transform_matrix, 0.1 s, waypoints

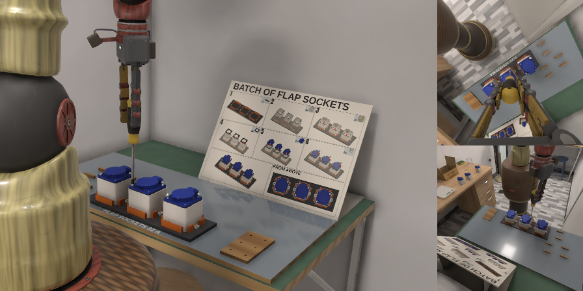R 509 275 250, 0 0 -100, 54 84 0, 31. Camera -309 -507 559, 79 53 -31, 57 -82 5
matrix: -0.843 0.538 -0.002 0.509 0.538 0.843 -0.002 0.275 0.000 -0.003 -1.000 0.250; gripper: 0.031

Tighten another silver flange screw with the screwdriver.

matrix: -0.280 0.960 0.003 0.508 0.960 0.280 0.000 0.274 -0.001 0.003 -1.000 0.249; gripper: 0.022
